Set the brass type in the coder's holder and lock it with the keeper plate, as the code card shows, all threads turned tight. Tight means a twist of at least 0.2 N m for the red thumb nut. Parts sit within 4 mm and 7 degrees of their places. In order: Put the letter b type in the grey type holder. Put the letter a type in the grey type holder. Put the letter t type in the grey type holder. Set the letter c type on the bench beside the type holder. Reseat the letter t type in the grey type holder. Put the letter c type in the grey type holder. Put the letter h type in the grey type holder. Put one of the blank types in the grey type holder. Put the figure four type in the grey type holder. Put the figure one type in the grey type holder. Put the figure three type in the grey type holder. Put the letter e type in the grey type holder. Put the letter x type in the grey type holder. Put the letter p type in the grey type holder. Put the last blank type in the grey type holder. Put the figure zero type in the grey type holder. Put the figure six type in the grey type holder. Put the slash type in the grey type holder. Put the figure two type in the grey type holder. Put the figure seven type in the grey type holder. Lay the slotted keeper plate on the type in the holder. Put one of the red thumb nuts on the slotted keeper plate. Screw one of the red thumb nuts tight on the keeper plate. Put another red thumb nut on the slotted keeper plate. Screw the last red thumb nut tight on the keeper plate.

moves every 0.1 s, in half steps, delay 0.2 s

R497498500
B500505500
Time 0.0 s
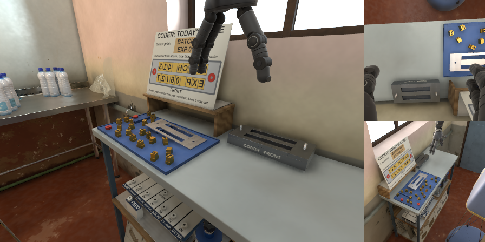C521 R523508353500600499437500578152t500408677i515590678m485590678e530391249

B501517500
B502533500
B502545499
B502551499
B503550500
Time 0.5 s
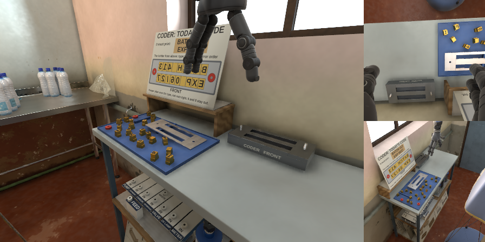C521 R519508358499600500437500578152t500408677i515590678m485590678e525391255

B502542500
B501529500
hold
hold
hold
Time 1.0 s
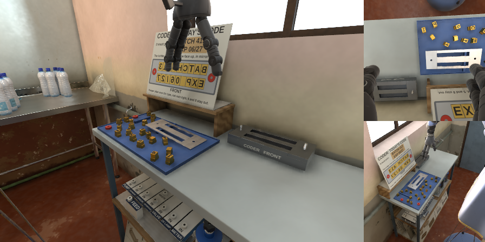C521 R504508378500600499437501578152t500408677i515590678m485590678e512391272

hold
hold
R470504520t500505500i500495500m500495500
R450514535500498500500t500512500i500488500m500488500
R424522553500496500500e502500568
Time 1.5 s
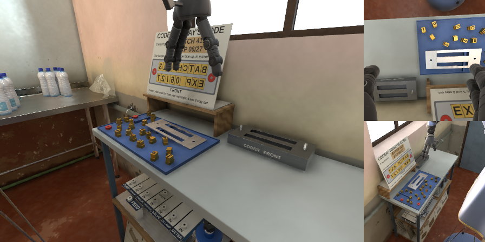C521 R504508378500600499437500578152t500408677i515590678m485590678e512391273

R407526571500494500500t500510499i500490499m500490499e498498590
R394530578500494500500t500507499i500497499m500497499e496502604
R391530579500494500500t500505500i500496500m500496500e493506609
R390530580503494500500t500499501i500497501m500497501e489508611
R391530579503494500500t500510503i500487502m500487502e485512613
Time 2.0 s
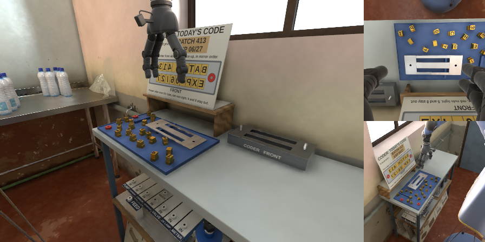C521 R485514392500600499434501575130t500423676i515576678m485576678e511390294

R392530577502494501500t500501500i500499500m500499500e481516612
R399528575t500512501i500491501m500491501e476518608
R413526565502496501500t500496498i500505499m500505499e476518594
R426520555502494501500e478516578
R441516541502494501500e482516559
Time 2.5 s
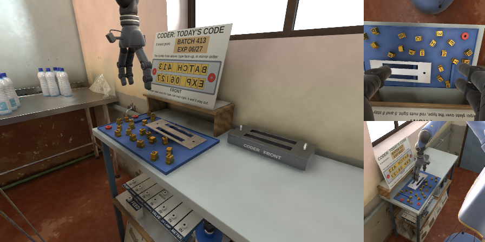C521 R455524414501600499431501572114t500431678i515568679m485568679e504392326

R456510530e488512541
R475504517
hold
hold
hold
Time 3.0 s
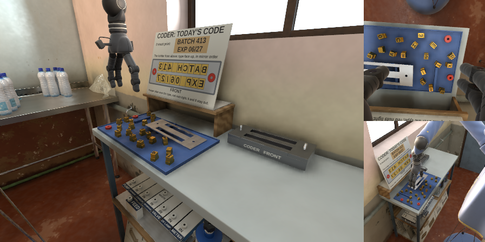C521 R443527423501600499429501570125t500425677i515573678m485573678e498394341

hold
R496498502
R493496503
hold
hold
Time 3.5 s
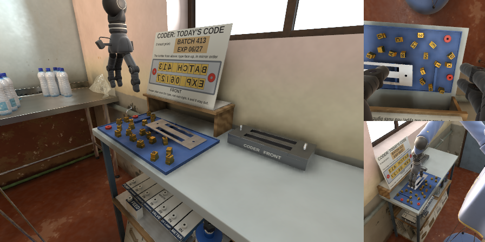C521 R443527423500600500428500570125t500425677i515573678m485573678e498394341

hold
R492498504500482500500t500512500i500493500m500493500
R487498511500462503500t500515500i500489500m500489500
R484498515499450504500i500489500m500489500e488496513
R483498517498444503500t500506500i500489500m500489500
R479498519498436503500i500489500m500489500
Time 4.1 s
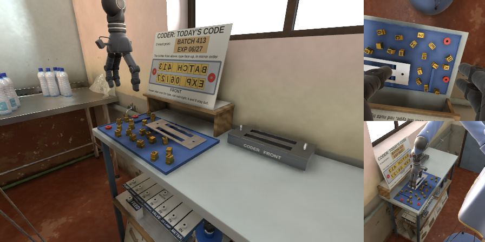C521 R442527423500600500422500563117t500431677i515570678m485570678e497394342

R478498521498432503500t500502500i500489500m500489500
R475498524496428502500t500505500i500488500m500488500e465484534
R473498527496426502500t500508500i500488500m500488500e455478541
R469498529496422502500t500509500i500488500m500488500e450478545
R468500531496418502500t500509500i500488500m500488500e445480549
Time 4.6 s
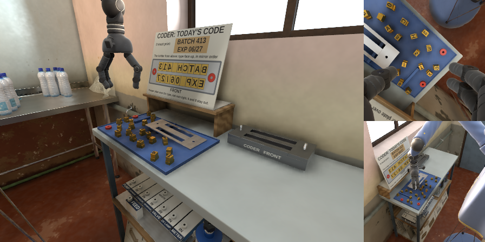C521 R437527429497600496400497505088t500441677i515551678m485551678e490390349

R469506529494416501500t500511500i500488500m500488500e436482555
R467514528493416500500t500512500i500487500m500487500e430484558
R472524524494412498500t500512500i500487500m500487500e428486559
R475530521494410498500t500512500i500487500m500487500e427488556
R478534516495410496500t500512500i500494500m500494500e428490552
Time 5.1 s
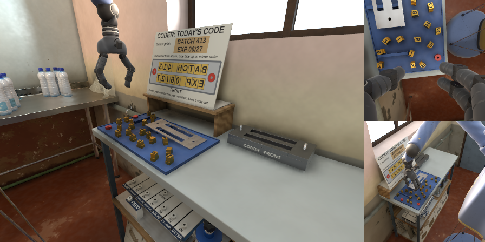C521 R429529436501599489424494435055t500456677i515534678m485534678e474384362

R483536513496410495500t500512500i500494500m500494500e430490545
R486538509496410495500t500512500e446500540
R486538505496410495500t500506498i500492498m500492498e481522533
R490538503499410494500t500503500i500499500m500499500e511538525
R493536503500410493500t500506498i500495498m500495498e513532519
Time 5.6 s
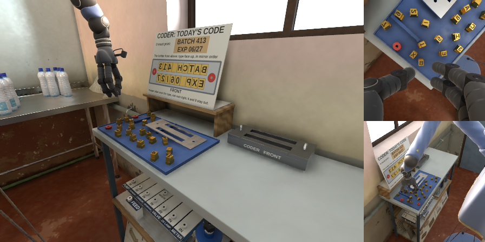C521 R425539441513599490497490401025t500474677i515521679m485521679e455381375

R494534501500412493500t500515495i500490496m500490496e519532514
R491532499500414493500t500501500i500500499m500500499e514522508
R496528499503416492500t500496502i500504502m500504502
R497526498505418494500e525514493
R497524498504422495500e554530487
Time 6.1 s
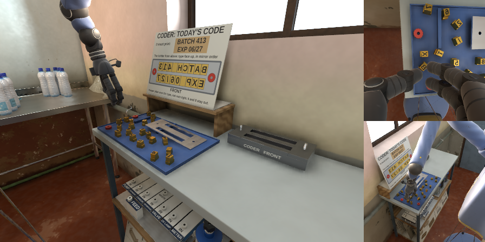C521 R423549442522598504570487430003t500486673i515512675m485512675e457388380

R500524497504426495500i500502500m500502500
R501522498505430496500
R498518496505432496500
R497516498504436498500
R500516497504442498500
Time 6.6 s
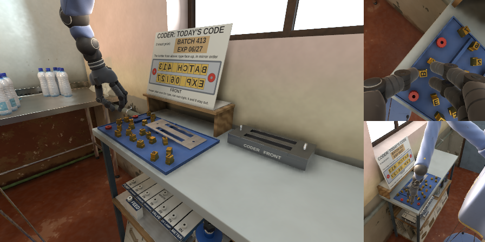C521 R423555442518596520598484486018t500479677i515519678m485519678e465392377

R500516500504456501500e537516480
R500514500502470501500
R497508500502484501500
hold
hold
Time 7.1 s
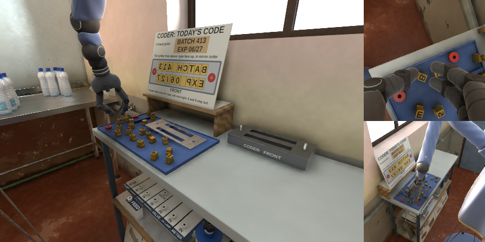C521 R423560442507595530592482536019t500479677i515520678m485520678e473395373

R498498499500500500500
hold
R498502499
R496510499
R496520499
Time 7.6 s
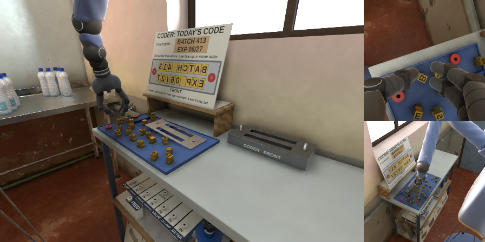C521 R423561442505595531591483538019t500479677i515520678m485520678e475396372

R496522499
R497520500
R497514500
R497510500t500504500i500496500
Rt500505500
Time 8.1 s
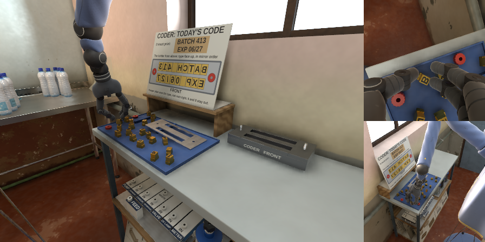C521 R423565442505595531591483538019t500479677i515520678m485520678e475399374

Rt500505500i500496500
Rt500501500i500499500m500499500
Rt500503499i500498499m500496499
Rt500506497i500495498m500493498
R498494499t500508497i500494498m500492498
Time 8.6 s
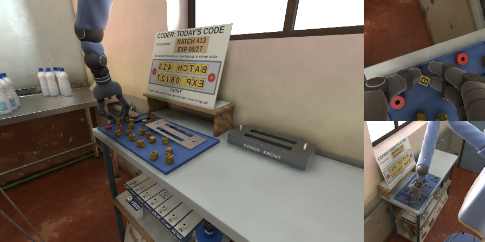C521 R423567442505595531591483538012t500483677i515516678m485520678e475401375

R498474499
R500450500498504499500
R509436494498524499500m500492497e482450477
R522434486498544499500i500499500m500491497e475448480
R540448475498558499500e482460480
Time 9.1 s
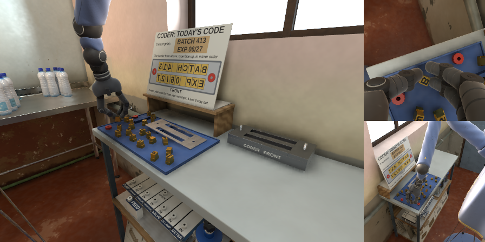C521 R423564442505595531591483538006t500486675i515511676m485519678e475397373

R561466467497564498500i500499500
R573482464497570498500
R574492462497574498500
R575498461497578498500e507504497
R575498461494580498500e511508498
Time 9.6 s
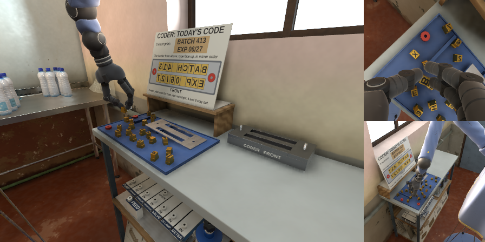C521 R436551435520595522598482488006t500486675i515509676m485519678e472387367

R574498462494584498500e521516495
R576500464496588499500e529524491
R577500462494590501500e538528485
R580498462494592501500e548532478
R579498463496596502500e557538470
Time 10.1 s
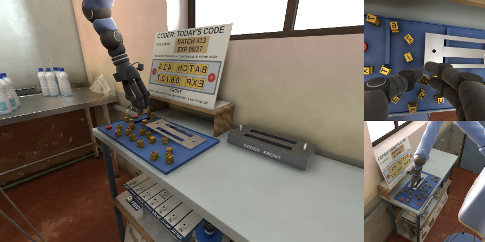C521 R457551424529596499563481425006t500486675i515509676m485519678e478389364

R578500460496596502500e564544460
R581498460496596502500e569546449
R581498460498598503500e572546439
R580496462498600503500
R579498459499600504500
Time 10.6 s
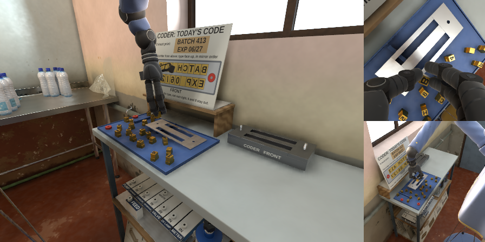C521 R479551413514596476484478404006t500486675i515509676m485519678e494398353

R579498459500598503500
R579498456500598503500e572554391
R578496458502598504500e566556382
R579496456502598504500e561558371
R577496455503596502500e553560366
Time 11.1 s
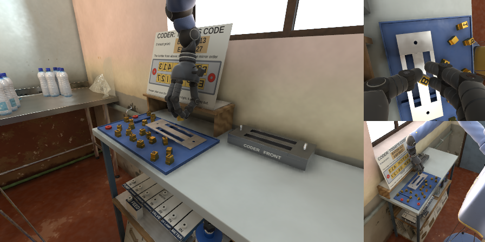C521 R500551403486596475414476454006t500486675i515509676m485519678e514411328

R577498455503594502500e544560361
R576496456504592501500e534558361
R575496455504592501500e524556364
R575496455504590501500m500490497e515552370
R575496455504586501500e507548379
